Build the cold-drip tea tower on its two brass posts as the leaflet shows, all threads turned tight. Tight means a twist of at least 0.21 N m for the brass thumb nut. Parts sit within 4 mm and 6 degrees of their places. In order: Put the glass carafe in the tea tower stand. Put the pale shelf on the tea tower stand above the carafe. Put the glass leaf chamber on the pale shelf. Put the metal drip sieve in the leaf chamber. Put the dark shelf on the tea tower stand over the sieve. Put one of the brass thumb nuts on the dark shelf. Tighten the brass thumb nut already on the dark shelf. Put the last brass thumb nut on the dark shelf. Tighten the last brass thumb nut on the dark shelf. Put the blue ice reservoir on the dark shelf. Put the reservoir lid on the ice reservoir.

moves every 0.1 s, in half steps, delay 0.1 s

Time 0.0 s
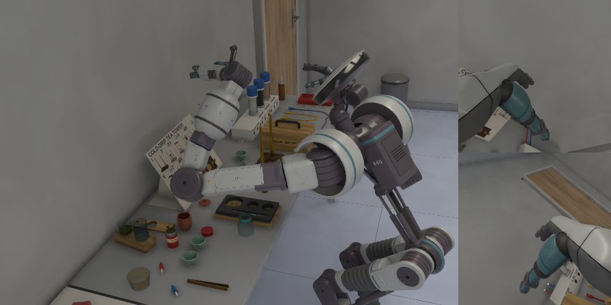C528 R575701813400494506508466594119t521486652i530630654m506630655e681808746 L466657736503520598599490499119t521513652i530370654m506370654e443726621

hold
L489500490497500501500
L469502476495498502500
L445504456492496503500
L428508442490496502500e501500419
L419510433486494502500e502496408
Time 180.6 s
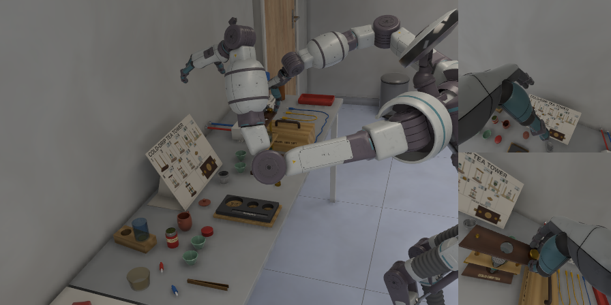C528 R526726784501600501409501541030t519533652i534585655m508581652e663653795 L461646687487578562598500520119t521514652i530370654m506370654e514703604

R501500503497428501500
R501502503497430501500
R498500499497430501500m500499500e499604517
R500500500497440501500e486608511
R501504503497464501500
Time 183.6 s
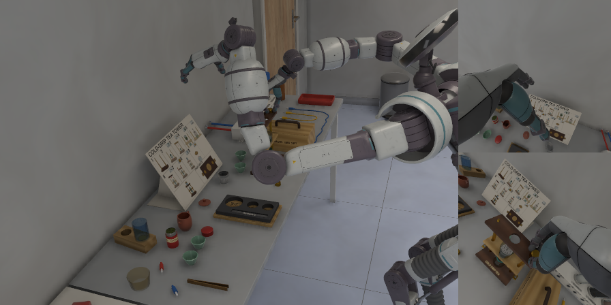C528 R526727783501600500402501518016t521540652i534573654m509580653e664665799 L461646687487578562598500521119t521514652i530370654m506370654e514703604

R496498503503566499500
R496498503503544499500
R498498504
hold
hold
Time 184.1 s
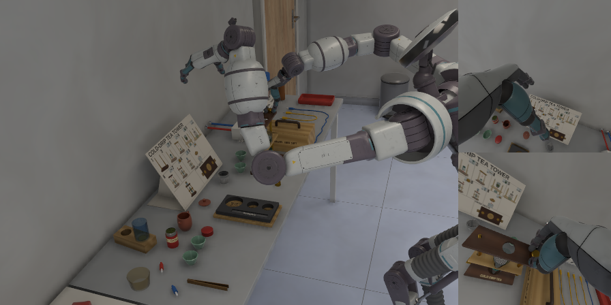C528 R526726783500600500415501552016t520540652i534572654m509580653e661660797 L461646687487578562598500520119t521514652i530370654m506370654e514703604

R499498506500526500500
R499498506500554500500e464478478
R497500505501568498500
R497498505501566498500
R500498504503544499500e463484476
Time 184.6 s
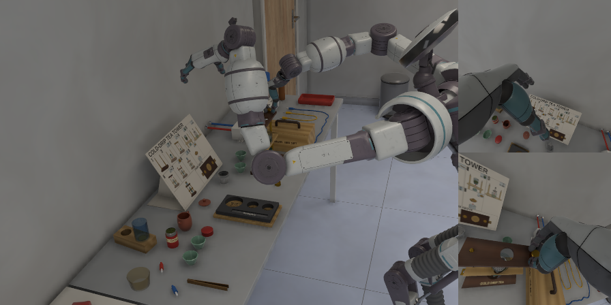C528 R525726783500600499438501578016t521540652i534572654m509580653e653657792 L461646687487578562598500521119t521514652i530370654m506370654e514703604

hold
hold
hold
R502498505499526497500
R501498507499554497500
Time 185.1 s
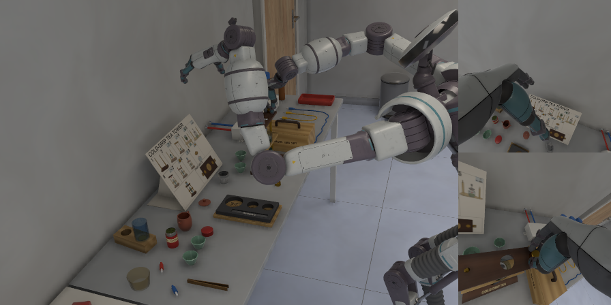C528 R525726783500600500450500587016t521540653i534572654m509580653e649656790 L461646687487578562598500521119t521514652i530370654m506370654e514703604

R499500506501570498500e437496459
R502498505501566498500
R503498504501542498500
R503498504501518498500
R505498504
